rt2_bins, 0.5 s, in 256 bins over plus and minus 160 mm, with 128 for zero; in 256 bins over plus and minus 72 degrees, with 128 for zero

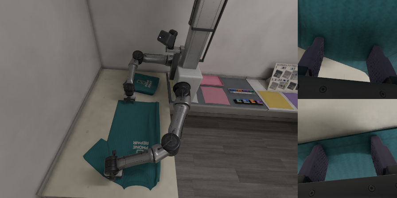R 454 97 17, 0 0 -100, -100 1 0, 70. L 451 704 20, 0 0 -100, -100 -1 0, 70. Base. Camera 297 921 935, -1 -69 -72, -100 -5 7

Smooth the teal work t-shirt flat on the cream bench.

0 128 128 123 128 128 128 65 128 128 123 128 128 128 64 128 128 128
